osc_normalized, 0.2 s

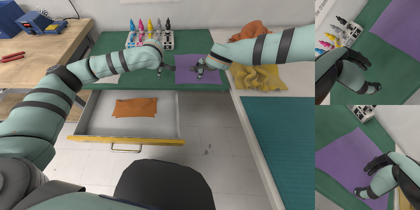R 622 -103 851, 2 0 -100, 100 8 2, 40, tips 13 13 104, 18 66 105, 3 66 105. L 608 88 851, 2 0 -100, -100 -2 -2, 40, tips 12 -13 104, 18 -66 105, 3 -66 105. Base. Head 10 46. Camera 200 14 1244, 48 12 -87, 17 -98 -4

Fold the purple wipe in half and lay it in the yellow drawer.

[0.145, -0.137, -0.004, 0.001, -0.006, 0.037, 0.01, 0.000, 0.000, 0.000, 0.000, 0.000, 0.000, 0.000, 0.000, 0.000, 0.129, -0.144, -0.005, 0.006, -0.002, 0.035, 0.01, 0.000, 0.000, 0.000, 0.000, 0.000, 0.000, 0.000, 0.000, 0.000, 0.000, 0.000, 0.000, 0.000, 0.000]
